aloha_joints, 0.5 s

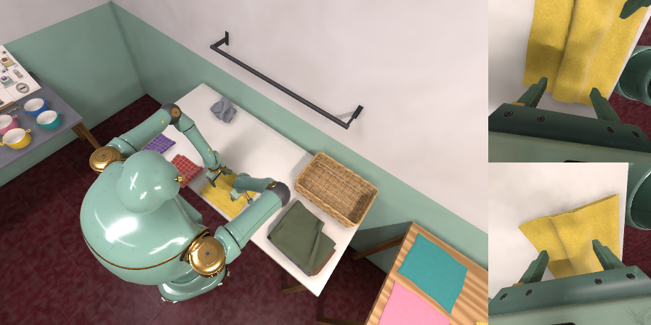R joints 93 10 -140 93 87 -38 15, 415 -66 80, 9 14 -99, -99 6 -8, 84. L joints 93 11 -140 94 88 -38 15, 409 76 78, 7 -13 -99, -100 -7 -6, 82. Torso joints 428. Base. Camera -13 -366 1288, 43 29 -86, 64 -77 6
[1.627, 0.197, -2.443, 1.647, 1.528, -0.658, 0.254, 0.75, 1.629, 0.171, -2.438, 1.628, 1.525, -0.658, 0.264, 0.76, 0.428, 0.000, 0.000, 0.000]

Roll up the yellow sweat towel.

[1.597, 0.218, -2.395, 1.644, 1.533, -0.727, 0.189, 0.77, 1.598, 0.191, -2.387, 1.621, 1.540, -0.731, 0.198, 0.76, 0.429, 0.000, 0.000, 0.000]
